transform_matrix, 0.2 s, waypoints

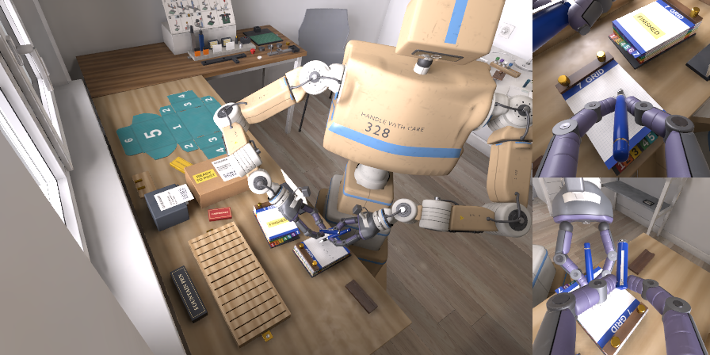R 366 -162 151, 12 86 -49, 99 -7 11, 6, tips 0 -11 145, 0 11 146. L 325 -113 79, 12 -71 -69, -99 -14 -2, 5, tips 0 11 146, 0 -11 146. Base. Camera 926 -235 914, -68 -13 -72, -25 96 7
right matrix: -0.056 0.991 0.118 0.366 0.503 -0.074 0.861 -0.162 0.862 0.108 -0.495 0.151; gripper: 0.006; thumb: 0.000 -0.011 0.145; index: 0.000 0.011 0.146
left matrix: 0.077 -0.990 0.115 0.325 -0.689 -0.136 -0.712 -0.113 0.720 -0.024 -0.693 0.079; gripper: 0.005; thumb: 0.000 0.011 0.146; index: 0.000 -0.011 0.146
base: 0.000 0.000 0.000

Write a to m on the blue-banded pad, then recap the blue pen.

right matrix: -0.057 0.991 0.118 0.366 0.503 -0.074 0.861 -0.161 0.862 0.108 -0.495 0.152; gripper: 0.000; thumb: 0.000 0.015 0.130; index: 0.000 -0.027 0.120
left matrix: 0.077 -0.990 0.116 0.324 -0.689 -0.137 -0.712 -0.109 0.721 -0.025 -0.693 0.076; gripper: 0.000; thumb: 0.000 -0.017 0.130; index: 0.000 0.028 0.119
